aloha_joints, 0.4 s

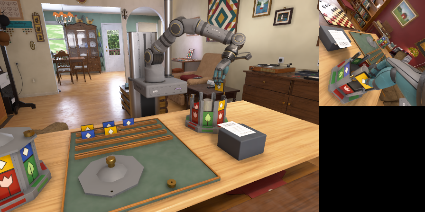R joints -16 45 25 70 -50 93 126, 510 157 198, -4 -3 -100, 18 -98 2, 0, tips 13 33 104, 18 46 105, 4 46 105. Torso joints 581. Base. Camera 1210 -458 381, -87 37 -32, 40 92 -2
[-0.281, 0.781, 0.445, 1.229, -0.868, 1.616, 2.193, 0.00, 0.013, 0.033, 0.104, 0.018, 0.046, 0.105, 0.004, 0.046, 0.105, 0.581, 0.000, 0.000, 0.000]

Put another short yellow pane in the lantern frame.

[-0.284, 0.810, 0.438, 1.228, -0.869, 1.599, 2.195, 0.00, 0.015, 0.046, 0.099, 0.017, 0.038, 0.102, 0.004, 0.043, 0.104, 0.581, 0.000, 0.000, 0.000]
